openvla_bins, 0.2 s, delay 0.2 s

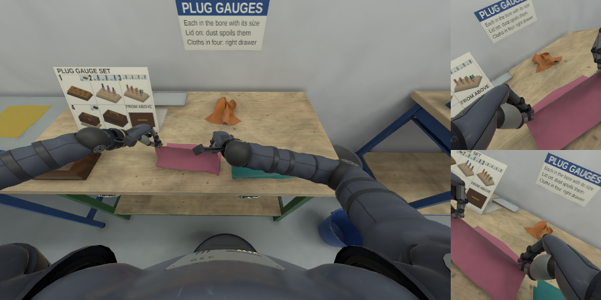R -46 -1 606, -29 44 85, -9 -90 43, 0, tips 16 43 124, 25 50 125, 7 52 126, -10 43 56, -22 41 51. L -279 -24 620, 26 48 84, -22 87 -43, 0, tips 17 -42 125, 24 -50 126, 5 -45 124, -10 -43 56, -22 -42 51. Base. Head 0 54. Camera 1493, 0 -58 -81

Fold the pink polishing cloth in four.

128 127 132 123 128 129 0 128 128 128 128 128 128 128 128 128 128 128 128 128 128 128 129 126 131 124 129 128 0 128 128 128 128 128 128 128 128 128 128 128 128 128 128 128 128 128 128 128 128
